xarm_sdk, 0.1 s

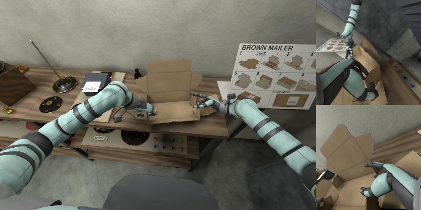R 501 -123 58, -22 95 -21, 91 13 -39, 25, tips 13 27 104, 44 91 99, 6 37 58. L 423 95 49, 17 3 -99, -14 99 0, 14, tips 15 -21 90, 14 -57 92, 5 -37 62. Base. Head 6 50. Camera 101 8 578, 59 7 -81, 10 -99 -1
right.set_servo_cartesian([501.3, -122.8, 58.2, -118.3, -63.8, 39.1])
right.set_gripper_position(261)
right.move_thumb(12.6, 26.7, 104.3)
right.move_index(43.8, 91.1, 99.2)
right.move_middle(5.5, 37.0, 57.8)
left.set_servo_cartesian([423.3, 95.2, 49.1, 179.8, 9.8, -171.7])
left.set_gripper_position(142)
left.move_thumb(14.5, -21.0, 90.3)
left.move_index(14.1, -57.4, 92.0)
left.move_middle(5.4, -36.7, 62.3)
base.move(0.0, 0.0, 0.0)
head.move(6.0, 50.0)

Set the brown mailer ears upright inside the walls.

right.set_servo_cartesian([501.0, -122.9, 57.4, -118.1, -63.6, 38.9])
right.set_gripper_position(274)
right.move_thumb(12.7, 26.8, 104.3)
right.move_index(44.8, 94.1, 97.2)
right.move_middle(5.5, 36.9, 57.5)
left.set_servo_cartesian([423.6, 95.2, 49.1, 179.8, 9.8, -171.7])
left.set_gripper_position(146)
left.move_thumb(14.6, -20.9, 90.3)
left.move_index(13.8, -57.4, 91.9)
left.move_middle(5.4, -36.2, 62.1)
